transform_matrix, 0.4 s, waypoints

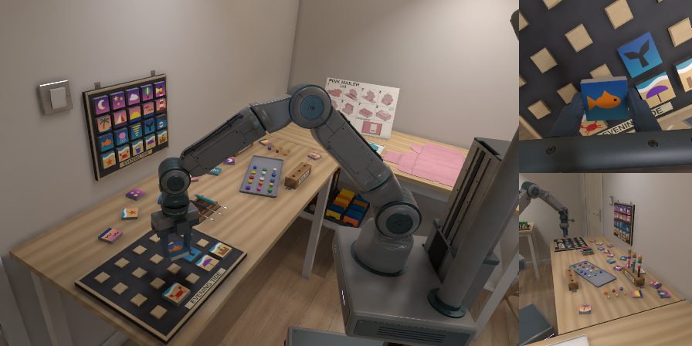R 628 103 892, 0 0 -100, -76 -65 0, 49. Base. Camera 407 804 1536, 3 -88 -48, -99 -8 9
matrix: 0.654 -0.756 0.001 0.628 -0.756 -0.654 -0.003 0.103 0.003 0.001 -1.000 0.892; gripper: 0.049
base: 0.000 0.000 0.000

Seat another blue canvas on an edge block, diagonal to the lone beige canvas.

matrix: 0.909 -0.417 0.008 0.693 -0.418 -0.909 -0.001 0.222 0.008 -0.003 -1.000 0.882; gripper: 0.043
